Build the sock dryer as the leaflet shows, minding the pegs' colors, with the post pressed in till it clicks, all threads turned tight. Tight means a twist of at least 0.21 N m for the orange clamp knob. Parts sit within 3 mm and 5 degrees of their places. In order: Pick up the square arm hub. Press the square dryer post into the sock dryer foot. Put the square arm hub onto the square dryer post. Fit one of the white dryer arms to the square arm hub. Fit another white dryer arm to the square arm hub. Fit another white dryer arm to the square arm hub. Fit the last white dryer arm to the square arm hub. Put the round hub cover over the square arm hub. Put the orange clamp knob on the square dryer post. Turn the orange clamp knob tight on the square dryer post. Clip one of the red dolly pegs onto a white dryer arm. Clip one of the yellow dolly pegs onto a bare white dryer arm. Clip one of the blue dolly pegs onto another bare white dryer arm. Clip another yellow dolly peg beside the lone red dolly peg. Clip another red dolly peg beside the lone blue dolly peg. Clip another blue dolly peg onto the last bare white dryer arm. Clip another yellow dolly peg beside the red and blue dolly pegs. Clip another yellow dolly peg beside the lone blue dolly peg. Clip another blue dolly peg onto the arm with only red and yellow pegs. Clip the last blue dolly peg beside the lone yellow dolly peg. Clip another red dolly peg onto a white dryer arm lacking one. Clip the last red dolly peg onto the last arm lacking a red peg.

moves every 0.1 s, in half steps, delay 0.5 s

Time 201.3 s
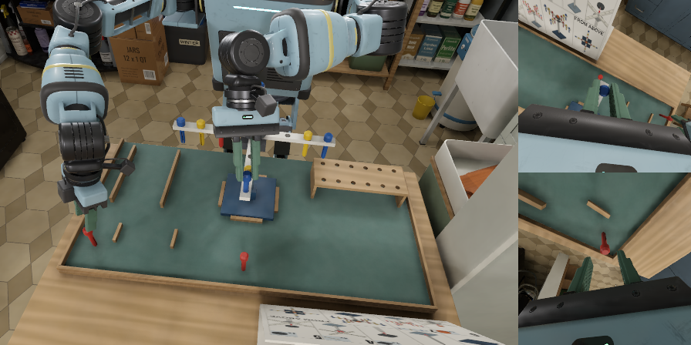C548 R414670355479596483566501425042e405600436 L503625352509585448402498480017e565581419

L500498500
L500498500500500500500
hold
hold
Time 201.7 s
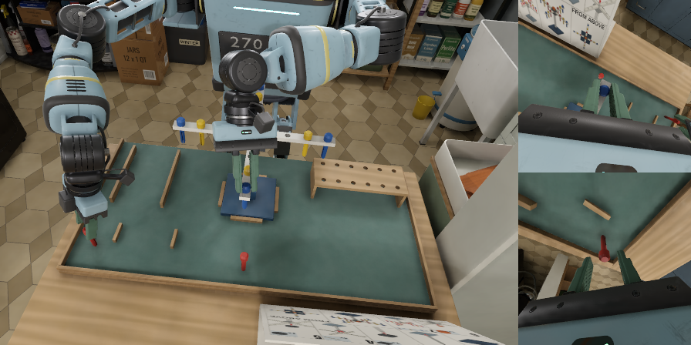C548 R413676354479596483566501425042e407603435 L503631352509585449402498480017e565584418

hold
R502500501 L500498503
R512486504500496500500 L499482512
R530466507500492500500 L500462523
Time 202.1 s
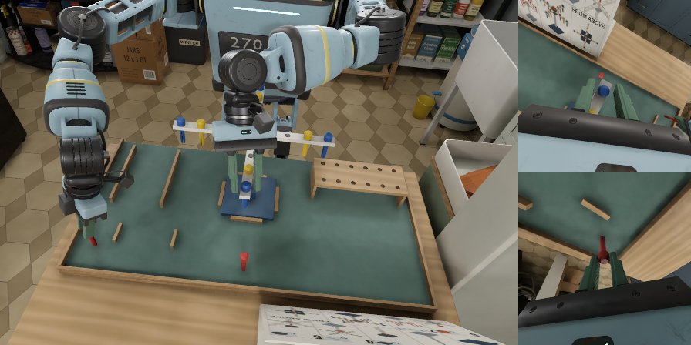C548 R413677353479596482566500425018e407604435 L503631352509586449402499480033e565584418

R555446514500488500500 L514456535
R576436519500482500500 L535464544
R586430522502478501500 L564482548
R589428522502478501500 L589498552
